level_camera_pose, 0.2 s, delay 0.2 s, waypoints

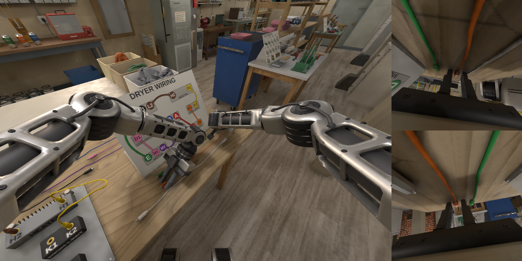R 183 481 519, 49 67 57, -76 0 65, 22. L -112 481 209, -53 66 -53, 70 0 -71, 21. Base. Head 0 45. Camera 1297, 0 71 71, 100 0 0
R546620380549567557424500565022 L472620302447566447570500429021 B500500500 E500500

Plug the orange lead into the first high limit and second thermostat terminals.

R546621380548567557424500565000 L472621302447567448570501429000
